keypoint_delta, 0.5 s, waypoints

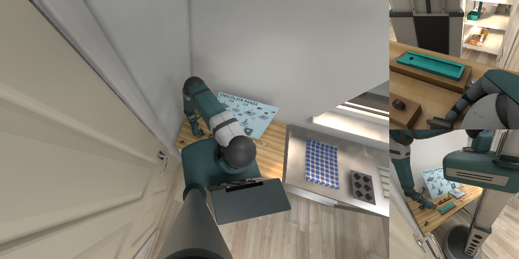R 60 1010 354, 59 81 -3, -29 17 -94, 6, tips 16 30 124, 16 59 126, 7 44 74. Base. Camera 1027, 0 93 36, 100 0 0

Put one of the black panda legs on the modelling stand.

R500491500498501494501499506t500505499i500496498m500500495 B500500500
